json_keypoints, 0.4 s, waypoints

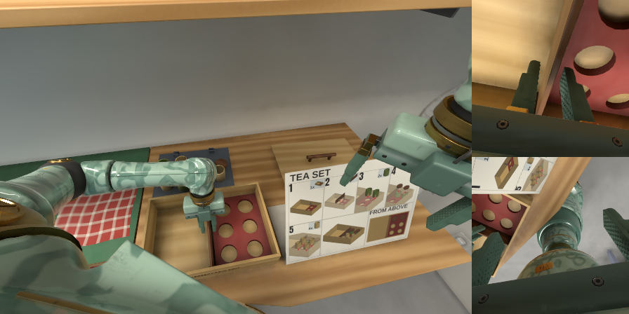R 343 -116 389, 0 1 -100, -21 -98 -1, 110. L 284 206 60, -26 -17 -95, 57 -82 -1, 24. Base. Head 25 48. Camera 116 33 640, 61 28 -74, 42 -91 0
{"right": {"points": [343.3, -116.7, 509.4, 356.9, -52.0, 390.0, 329.1, -179.0, 388.8]}, "left": {"points": [315.8, 226.4, 174.0, 296.5, 187.6, 59.9, 271.6, 223.9, 60.3]}, "base": [0.0, 0.0, 0.000], "head": [0.435, 0.837]}

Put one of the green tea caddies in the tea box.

{"right": {"points": [343.1, -116.7, 509.4, 356.7, -52.1, 390.0, 328.9, -179.1, 388.9]}, "left": {"points": [316.8, 228.6, 179.6, 297.7, 189.3, 65.7, 272.8, 225.5, 65.9]}, "base": [0.1, 0.0, 0.000]}
